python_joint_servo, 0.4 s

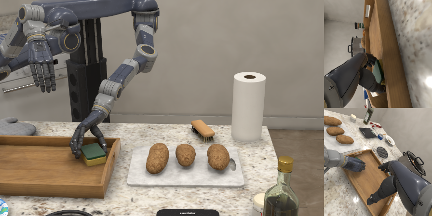R joints 90 82 -44 108 75 -103 25, 379 -448 252, 1 1 -100, 95 -32 0, 96, tips 15 -12 123, 21 106 124, 4 106 125, -13 107 122, -28 104 102. L joints -44 76 -68 16 77 -27 -67, 530 -396 31, 63 -21 -75, 26 96 -6, 79, tips 15 0 125, 21 -94 125, 4 -94 125, -12 -94 122, -28 -94 107. Torso joints 593. Camera 1719 -1094 761, -70 60 -39, 65 76 -1
right.servo_j([1.566, 1.425, -0.775, 1.881, 1.313, -1.797, 0.438])
right.gripper.move(0.096)
right.move_thumb(0.015, -0.012, 0.123)
right.move_index(0.021, 0.106, 0.124)
right.move_middle(0.004, 0.106, 0.125)
right.move_ring(-0.013, 0.107, 0.122)
right.move_little(-0.028, 0.104, 0.102)
left.servo_j([-0.768, 1.323, -1.183, 0.281, 1.335, -0.474, -1.172])
left.gripper.move(0.079)
left.move_thumb(0.015, 0.000, 0.125)
left.move_index(0.021, -0.094, 0.125)
left.move_middle(0.004, -0.094, 0.125)
left.move_ring(-0.012, -0.094, 0.122)
left.move_little(-0.028, -0.094, 0.107)
torso.move(0.593)

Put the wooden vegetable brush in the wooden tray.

right.gripper.move(0.075)
right.move_thumb(0.015, 0.004, 0.124)
right.move_index(0.021, 0.089, 0.125)
right.move_middle(0.004, 0.091, 0.125)
right.move_ring(-0.013, 0.091, 0.122)
right.move_little(-0.028, 0.096, 0.106)
left.servo_j([-0.678, 1.414, -1.292, 0.450, 1.301, -0.575, -0.987])
left.move_thumb(0.015, 0.001, 0.125)
left.move_little(-0.028, -0.096, 0.107)
